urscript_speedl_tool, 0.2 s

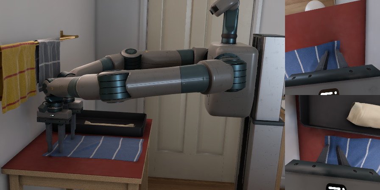R -321 526 1375, 0 100 0, 99 0 -11, 33. L -339 526 1223, -1 100 0, -99 -1 11, 33. Base. Camera 539, 1 23 97, 100 -3 0

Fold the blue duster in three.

speedl(in_tool([-0.001, 0.000, 0.005, -0.01, -0.03, 0.00]), a=5) # right
rq_move(197) # right
speedl(in_tool([0.001, 0.000, 0.005, 0.01, -0.03, 0.00]), a=5) # left
rq_move(197) # left
set_base([0.000, 0.000, 0.00])
